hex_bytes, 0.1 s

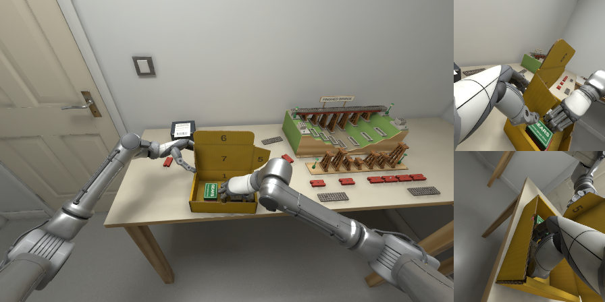R 36 611 414, 0 98 21, -98 -4 17, 70, tips 12 8 134, 25 93 135, 7 94 135, -11 95 131. L -103 493 498, 76 54 -36, -49 12 -86, 52, tips 13 -16 134, 25 -85 135, 6 -83 135, -11 -82 131. Base. Camera 1480, 0 66 75, 100 0 0

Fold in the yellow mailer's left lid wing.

8008008008008008004E980080080080D8087FF8008008008008008008047E481284E81279BAF47FD7F38007FF81780080080C8007FE810801800800800
